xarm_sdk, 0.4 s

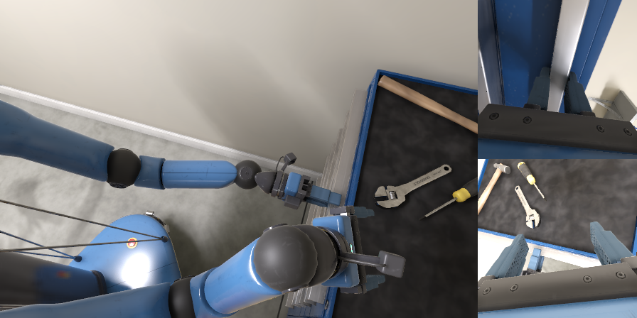R 703 -272 1139, 70 -6 -71, -28 -94 -20, 94. L 762 -136 916, 78 -62 -5, 4 -3 100, 25. Camera 493 -302 1700, 11 42 -90, 94 -35 -5
right.set_servo_cartesian([703.1, -272.2, 1139.4, -164.1, -42.5, -27.7])
right.set_gripper_position(850)
left.set_servo_cartesian([762.5, -135.8, 916.2, 93.1, 0.0, 51.3])
left.set_gripper_position(225)

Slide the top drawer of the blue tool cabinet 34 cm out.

right.set_servo_cartesian([701.8, -271.9, 1140.3, -164.1, -42.6, -27.8])
left.set_servo_cartesian([727.9, -107.7, 915.8, 93.8, 0.0, 51.2])
left.set_gripper_position(0)
